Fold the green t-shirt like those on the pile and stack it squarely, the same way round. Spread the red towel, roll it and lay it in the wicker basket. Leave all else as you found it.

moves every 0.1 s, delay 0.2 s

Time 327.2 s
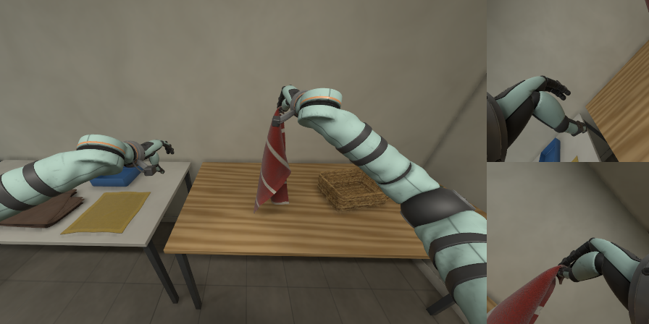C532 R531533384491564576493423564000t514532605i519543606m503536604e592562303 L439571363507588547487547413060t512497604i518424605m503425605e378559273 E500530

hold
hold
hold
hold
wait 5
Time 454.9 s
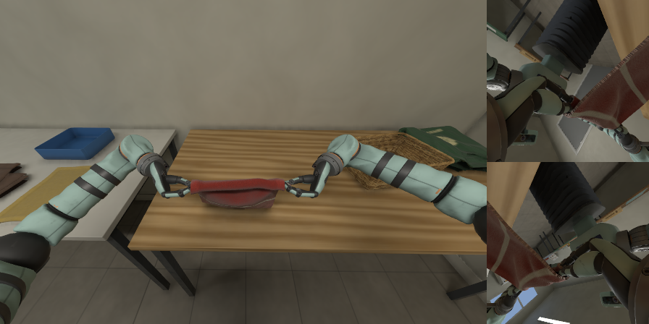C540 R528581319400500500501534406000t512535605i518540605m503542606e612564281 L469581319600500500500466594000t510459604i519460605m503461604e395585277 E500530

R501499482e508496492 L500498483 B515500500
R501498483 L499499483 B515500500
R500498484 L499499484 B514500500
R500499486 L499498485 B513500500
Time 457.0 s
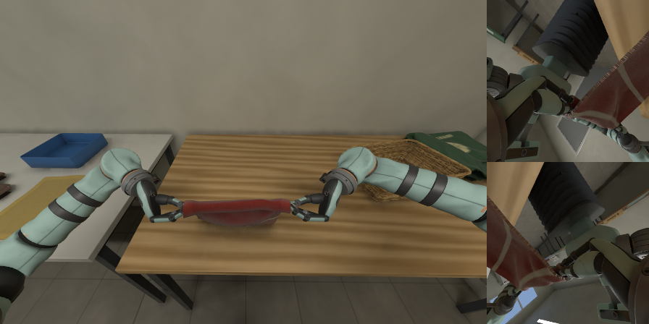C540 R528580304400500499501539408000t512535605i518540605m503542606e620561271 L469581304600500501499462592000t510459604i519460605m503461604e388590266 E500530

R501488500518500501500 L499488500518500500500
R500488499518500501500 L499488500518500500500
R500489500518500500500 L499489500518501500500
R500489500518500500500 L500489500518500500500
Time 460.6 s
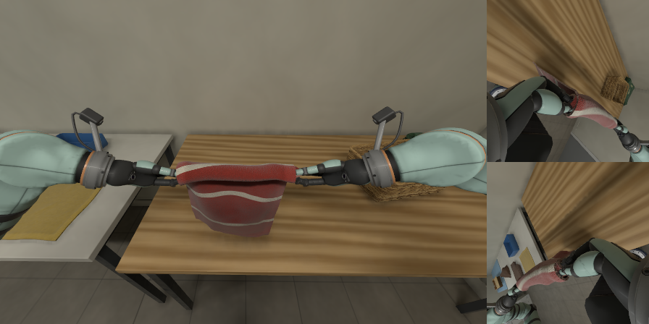C540 R528560309400500500500591542000t512537605i518541605m503542606e630544253 L469560309600499500500409458000t510459604i519459605m503461604e379581259 E500530

hold
hold
hold
hold
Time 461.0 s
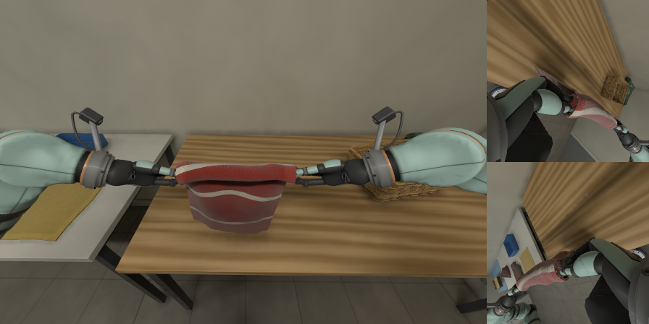C540 R528560309400500500500591542000t512537605i518541605m503542606e630544253 L469560309600499500500409458000t510459604i519459605m503461604e379581259 E500530

hold
hold
hold
hold
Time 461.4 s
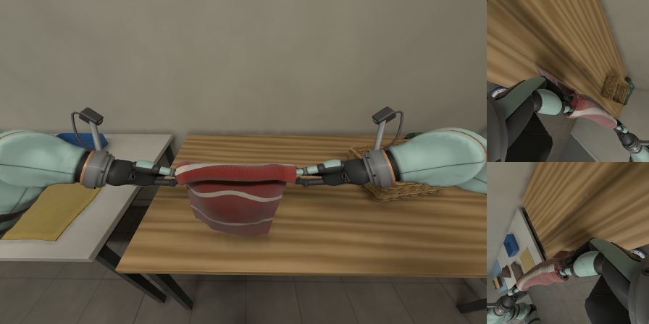C540 R528560309400500500500591542000t512537605i518541605m503542606e630544253 L469560309600499500500409458000t510459604i519459605m503461604e379581259 E500530

hold
hold
hold
hold
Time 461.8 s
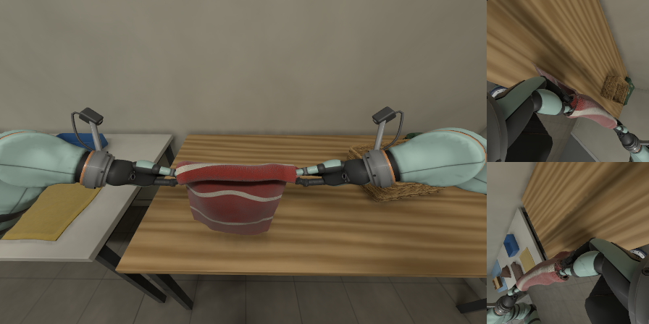C540 R528560309400500500500591542000t512537605i518541605m503542606e630544253 L469560309600499500500409458000t510459604i519459605m503461604e379581259 E500530

hold
hold
R501503502502500500500 L499502502502500501500
R501507505504500501500 L499507505504499501500
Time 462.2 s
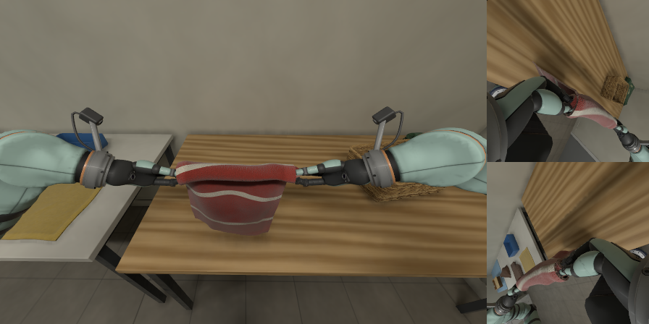C540 R528560309400500500500591542000t512537605i518541605m503542606e630544253 L469560309600499500500409458000t510459604i519459605m503461604e379581259 E500530

R501511510507500501500 L499511510507499500500
R501514515511500500500 L499513515510500500500
R500511520512500500500 L499511520512500500500
R500508523512500500500 L499508523512500501500
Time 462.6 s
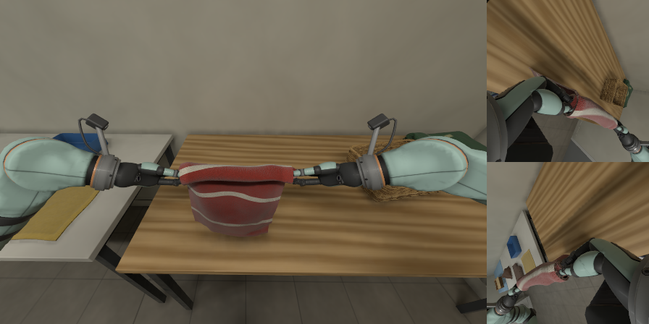C540 R528564313400499500499587549000t512537605i518541605m503542606e630546254 L469564312600500501500413451000t510459604i519459605m503461604e379583258 E500530

R501506524512500500500 L499506524512499501500
R501506524512500500500 L500506524512499500500
R501508522511500499500 L500508523511500500500
R501511521510500498500 L499511522510500501500
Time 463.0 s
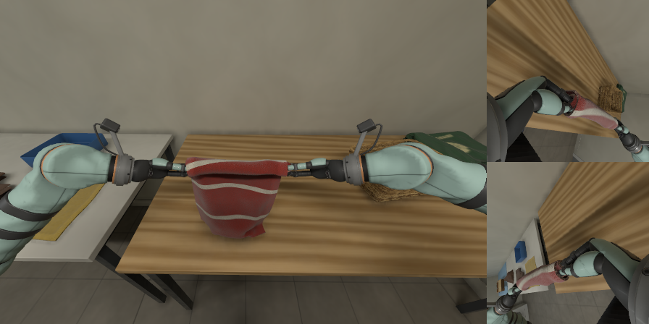C540 R528568323400499499499577564000t512537605i518541605m503542606e628552259 L469568323600501501501423436000t510459604i519459605m503461604e381586259 E500530

R500512521510501498500e493511512 L499512521510499502500
R500512521509501498500e493511512 L499511520510499502500e510510506
R501509517508500499500e494511510 L499509517508500502500e509509506
R501506511506500499500e495509507 L499506512505500501500e507505504
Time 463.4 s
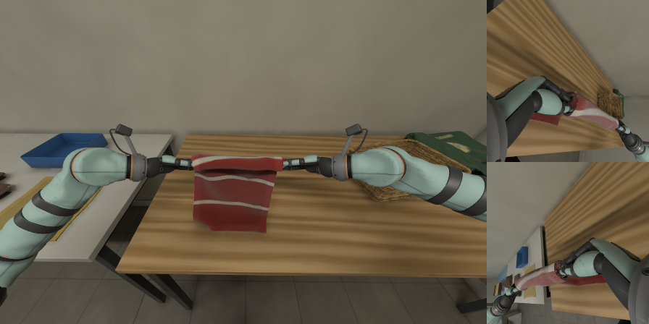C540 R528573333400502499501567574000t512537605i518541605m503542606e626558264 L469573333600502501502433426000t510459604i519459605m503461604e385590262 E500530

R501502505 L499502505503499501500e504502502
L499499500
hold
hold
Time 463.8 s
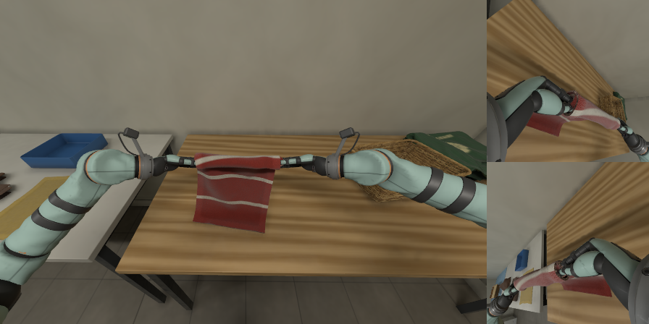C540 R528576338400503499501562578000t512537605i518541605m503542606e624561266 L469576337600504501503438422000t510459604i519459605m503461604e387593263 E500530

hold
hold
hold
hold
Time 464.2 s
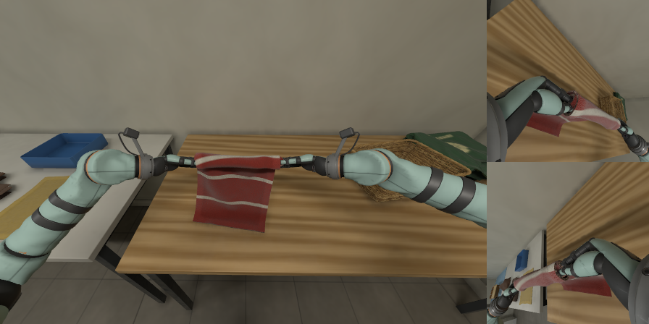C540 R528576338400503499501562578000t512537605i518541605m503542606e624561266 L469576337600504501503438421000t510459604i519459605m503461604e387593263 E500530

hold
hold
R500499499
hold
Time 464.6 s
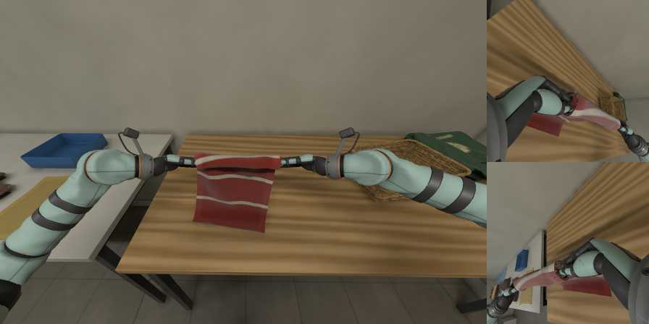C540 R528576338400503499501562579000t512537605i518541605m503542606e624561267 L469576337600504501503438421000t510459604i519459605m503461604e387593263 E500530

hold
hold
hold
hold
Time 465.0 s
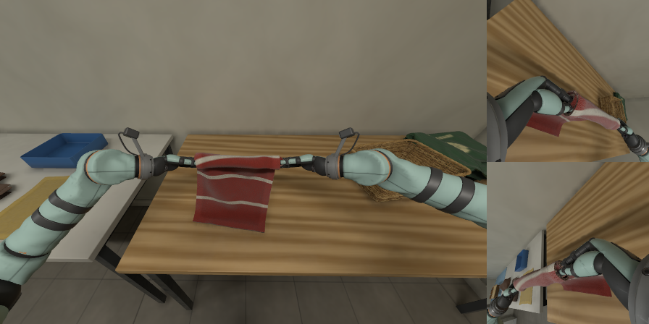C540 R528576338400503499501562578000t512537605i518541605m503542606e624561267 L469576337600504501503438421000t510459604i519459605m503461604e387593263 E500530

R501498498 B501500500
R501498496 L499498497 B502500500
R500498494 L499498494 B504500500
R500499492 L499498492 B507500500
R501499490 L499499491 B509500500
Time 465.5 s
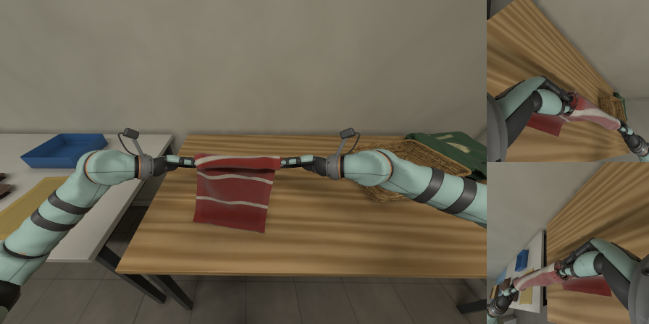C540 R528576337400503499501562579000t512537605i518541605m503542606e624561266 L469576337600504501503438421000t510459604i519459605m503461604e387593263 E500530

R501499489 L499499490 B511500500
R500498487 L499498487 B512500500
R500498486 L499498485 B513500500
R500498484 L499498483 B514500500
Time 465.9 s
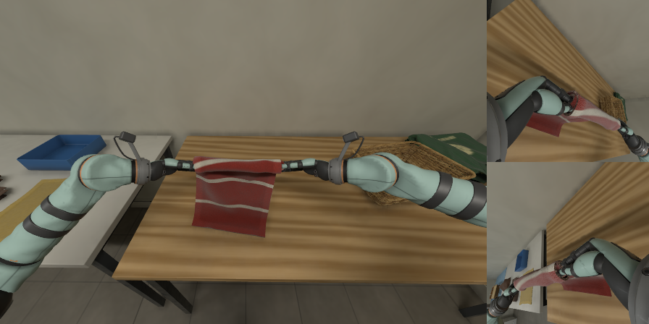C540 R528576333400503499502562578000t512537605i518541605m503542606e625560264 L469576333600504501504438421000t510459604i519459605m503461604e386593260 E500530

R500499482 L499498483 B515500500
R501499483 L499498484 B515500499
R501499483 L500498484 B515500499
R500498483 L500499484 B515500500
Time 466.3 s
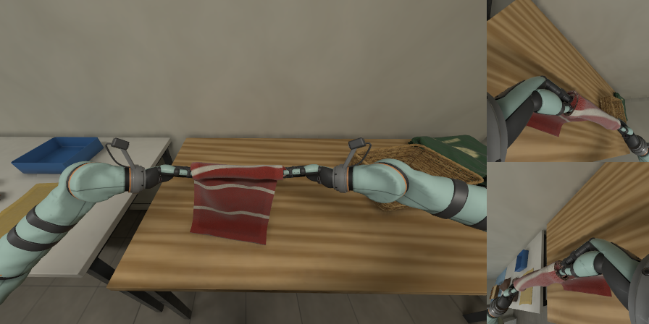C540 R528576327400503500502562579000t512537605i518541605m503542606e627557260 L469576326600504501504438421000t510459604i519459605m503461604e384594255 E500530

R500498484 L499498484 B514500500
R500499485 L499498485 B513500500
R500498486 L499498486 B512500500
R500498488 L499498489 B510500500
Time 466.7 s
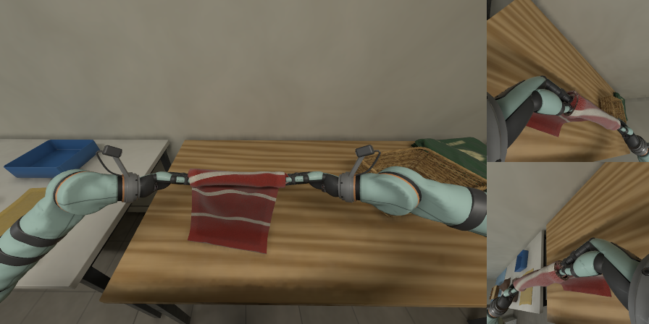C540 R528576320400503500502562578000t512537605i518541605m503542606e629555256 L469576320600504501504438421000t510459604i519459605m503461604e382594251 E500530

R500498490 L499498491 B508500500
R500498492 L499498492 B506500500
R500498494 L499498495
L499498497 B501500500
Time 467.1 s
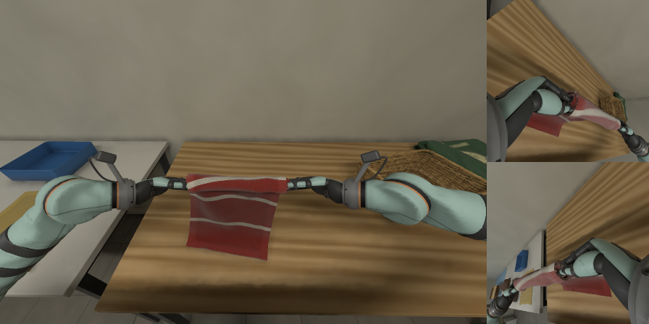C540 R528576316400503499502562578000t512537605i518541605m503542606e630553253 L469576316600504501504438422000t510459604i519459605m503461604e380594248 E500530

hold
hold
hold
L500499499
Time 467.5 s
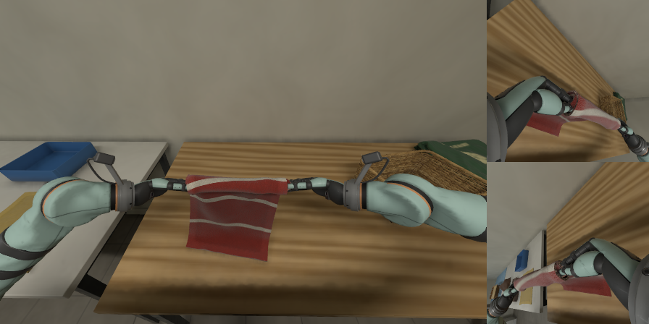C540 R528576316400503499502562579000t512537605i518541605m503542606e631553254 L469576315600504501503438421000t510459604i519459605m503461604e380594248 E500530

hold
hold
L499498499
Re498497502
Re500492501
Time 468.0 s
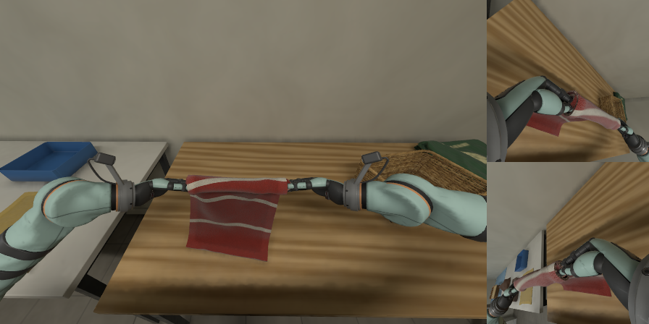C540 R528576316400503499501562579000t512537605i518541605m503542606e631553254 L469576315600504501503438421000t510459604i519459605m503461604e380594248 E500530

Re499491502
R499500501501500500500 L499501501
R499502504502500499500 L499501504501500500500
R499506508504500499500 L499505509502500501500
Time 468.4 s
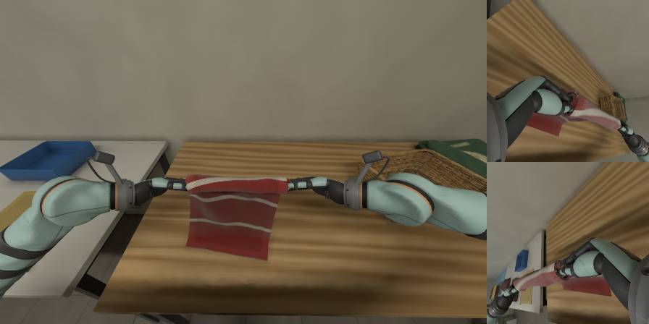C540 R528576315400503499502562578000t512537605i518541605m503542606e630550254 L469576315600504501503438422000t510459604i519459605m503461604e380594248 E500530

R499509513505500499500 L499509513503500501500
R500512517506499498500 L499512516503500501500
R500515519507499498500 L499515519503500502500
R500515519507500498500 L499515519503500502500
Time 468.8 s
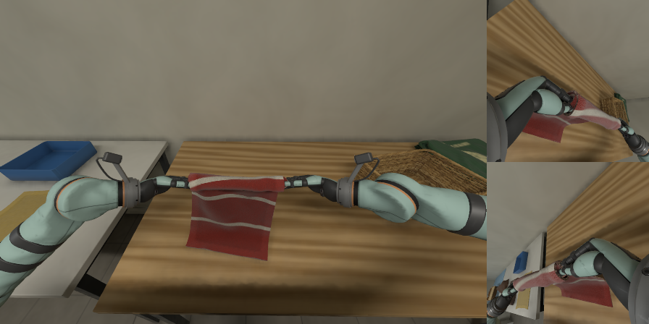C540 R528579321400505499502557582000t512537605i518541605m503542606e629553257 L469579320600505501504440420000t510459604i519459605m503461604e381595250 E500530

R500515519507500498500 L499515519503500502500
R501515520507500498500t506537478 L499515519503500502500
R501515520507500498500 L499515519503500502500
R500515519507500498500e489501516 L499515519503500503500
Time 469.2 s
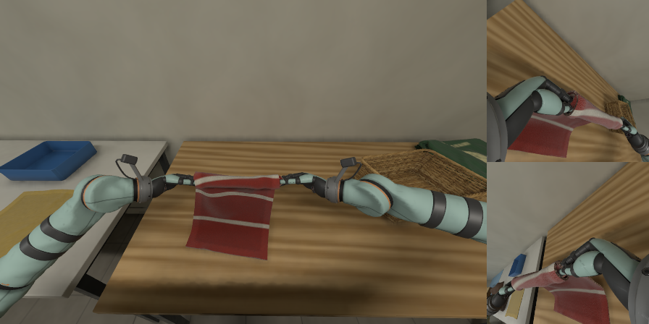C540 R528587329400508499503549587000t512537605i518541605m503542606e627559262 L469587329600508501505444418000t510459604i519459605m503461604e384597253 E500530

R500515519507500498500e487487521 L499515519503500503500
R501516518507500497500e484481523 L499516518503500503500
R501517518506500496500e484487522 L499517517503500503500
R501516518506499496500e485496519 L499517517502500503500
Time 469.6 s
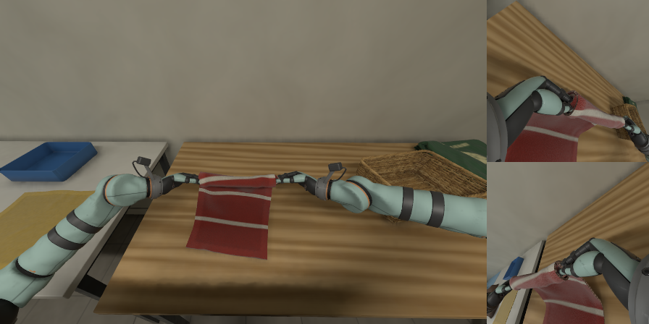C540 R527595339401511499503539592000t512537605i518541605m503542606e622559269 L469595338599511500506447415000t510459604i519459605m503461604e388599257 E500530

R501517517506499496500e486504516 L499517517502499504500
R500517517505500496500 L500517517502499504500
R500517517505500497500 L500517516502500503500
R500517517506499497500 L499517517502500503500
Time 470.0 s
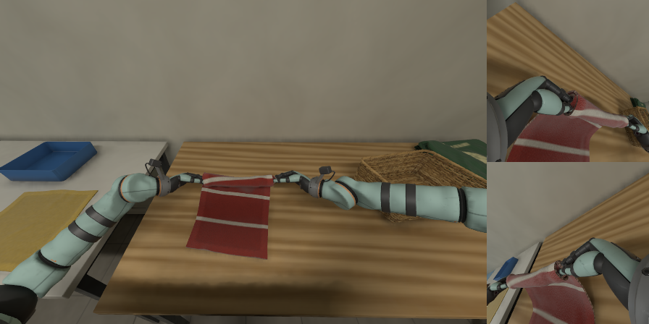C540 R527604347401516499504531595000t512537605i518541605m503542606e616557277 L469604346599516501509450414000t510459604i519459605m503461604e392601260 E500530

R501517517506499496500 L499516517502500504500
R501517517505499496500 L499517517502500504500
R500517516505499496500 L499517517502500504500
R500518516506499496500 L499518515502500505500
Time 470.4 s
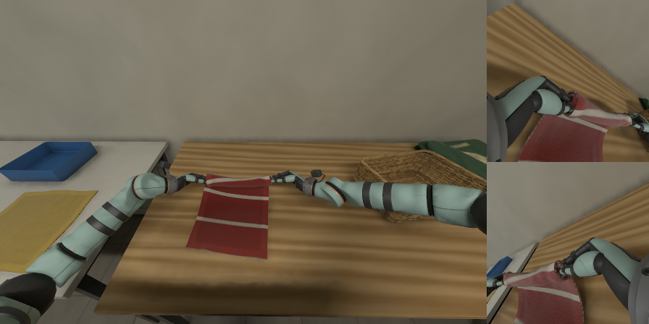C540 R527612355402521499504523597000t512537605i518541605m503542606e609560283 L469612354598521500510453412000t510459604i519459605m503461604e396602265 E500530

R501519516506499495500 L499518515502500505500
R501518515506499495500 L499518515502500505500
R501518515505500495500 L499517515502500505500
R501517514505500495500 L499516513502500505500
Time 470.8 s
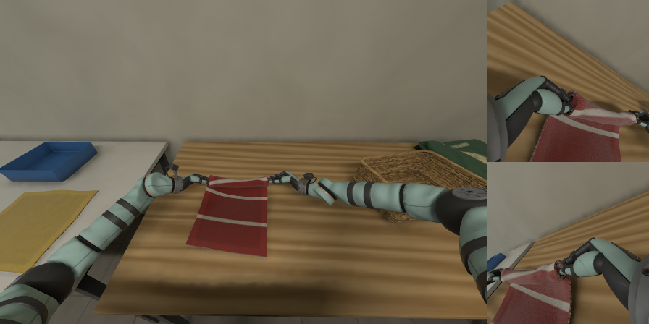C540 R527621363404527498502514599000t512537605i518541605m503542606e601565288 L469622361596527500513456411000t510459604i519459605m503461604e402602270 E500530

R501514511504499496500 L498514511501500504500
R501510507503499497500 L499509508501499503500
R501505504 L499504504501499502500
hold
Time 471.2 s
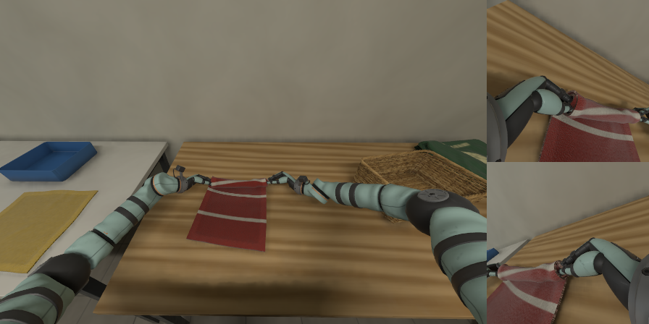C540 R527629369406533498501508600000t512537605i518541605m503542606e594570292 L469629367595533500515458410000t510459604i519459605m503461604e407602274 E500530

R501499499
hold
L498498499
hold
hold
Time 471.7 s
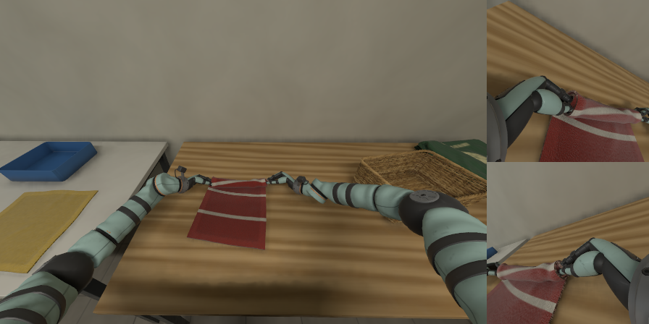C540 R527630370406534499501507600000t512537605i518541605m503542606e591572293 L469630368594534501516459410000t510459604i519459605m503461604e408602275 E500530

L499497499
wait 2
Ri496477486
Rt505530484i497481490m502490493
Rt502511495i499497498m501500497
Rt501493499i500510501m501509499
Rt501489499i500510500m502510499
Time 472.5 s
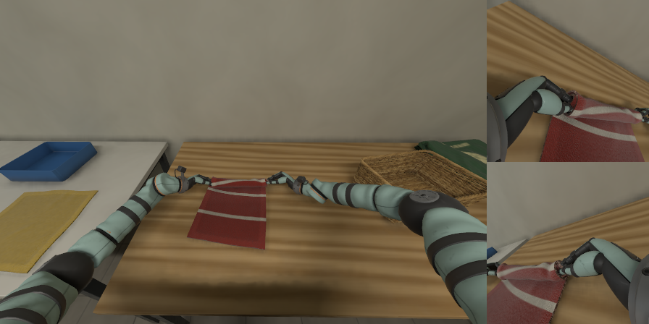C540 R527630370406534499501507600000t512537605i518541605m502542606e591572293 L469631368594534501516459410000t510459604i519459605m503461604e409602275 E500530

Rt500488500i500511500m501509500
Rt499489500i499507499m501506500
Rt499496500i498504499
Rt499500500i498501499
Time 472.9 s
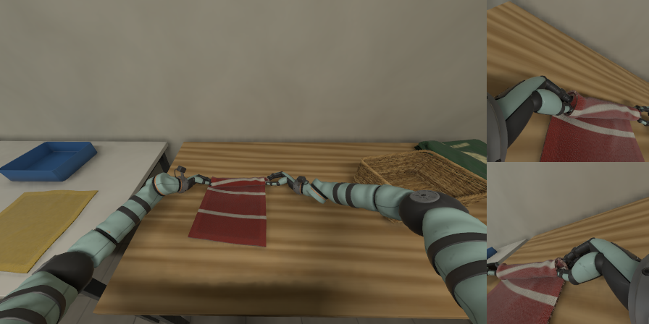C540 R527630370406534499501507600010t513529604i519552606m503552605e592572292 L468630368594534501516459410000t510459604i519459605m503461604e408602275 E500530

R502498498
R503498498t500502501i499498500m501499500
R506498499
R509498499i499497500m501498500
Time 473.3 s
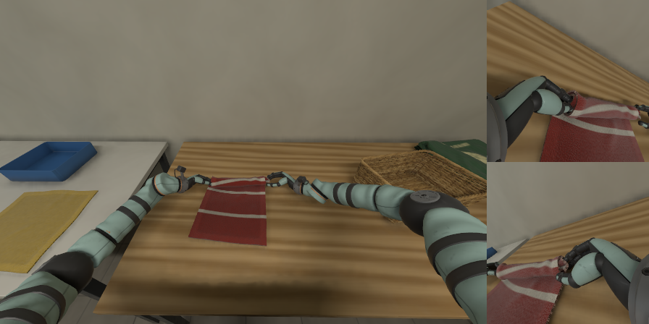C540 R528630370406534499501507600017t512525604i518556605m503555605e592572292 L468630368594534501516459410000t510459604i519459605m503461604e408602275 E500530

R511498498t501502500i499500500m501500500
R512497498t501508498i500497499m500498499
R513496498t500500499i501498500m499498500
R513496498500501500500t500498500
